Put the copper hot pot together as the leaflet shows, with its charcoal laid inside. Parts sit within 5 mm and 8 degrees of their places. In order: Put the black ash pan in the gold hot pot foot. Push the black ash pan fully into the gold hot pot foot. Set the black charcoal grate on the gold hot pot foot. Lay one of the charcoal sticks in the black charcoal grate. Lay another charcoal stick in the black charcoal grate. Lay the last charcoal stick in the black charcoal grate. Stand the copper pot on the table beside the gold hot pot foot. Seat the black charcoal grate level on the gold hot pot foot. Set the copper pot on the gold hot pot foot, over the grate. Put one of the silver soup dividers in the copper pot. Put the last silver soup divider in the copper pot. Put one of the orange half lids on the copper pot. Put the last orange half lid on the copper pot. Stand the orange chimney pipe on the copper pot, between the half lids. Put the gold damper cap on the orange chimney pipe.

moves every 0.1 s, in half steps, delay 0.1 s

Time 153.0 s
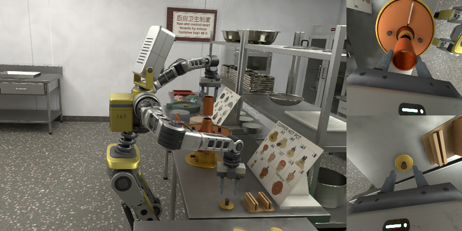C515 R564656525500600500599500490046e502584492 L551586645500600501400500492059e512547703

hold
hold
L500500500
hold
L500500500
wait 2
L500502500
L500504500
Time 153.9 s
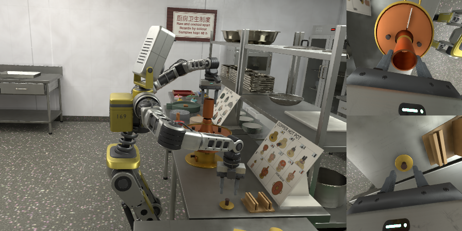C515 R564656525500600500599500490046e502584492 L551588642500600501400500491059e513548702

L500508500
L500512500
L499514502
L499514502
L500516500
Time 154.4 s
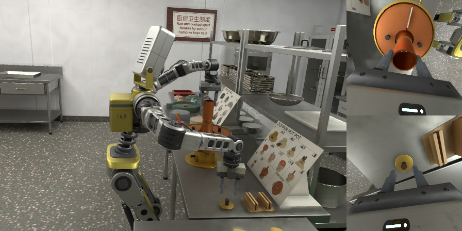C515 R564656525500600500599500490046e502584492 L551591643500600501400500491059e514549702

L500518500
L500520500
L500516500
L500512500
L500506500
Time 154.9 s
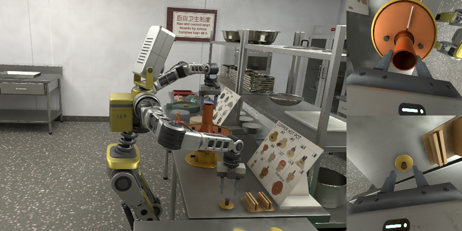C515 R564656525500600500599500490046e502584492 L551596643500600501400500491059e514551703

hold
hold
L500502500500502500519
hold
hold
hold
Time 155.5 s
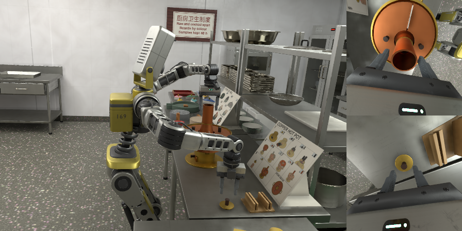C515 R564656525500600500599500490046e502584492 L551597643500600501400500491078e515552704

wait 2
R500508500 L500492500
R500516500 L497480500
R498530499 L493464502
R498538499499502502500 L485452506
R498540499 L466448513
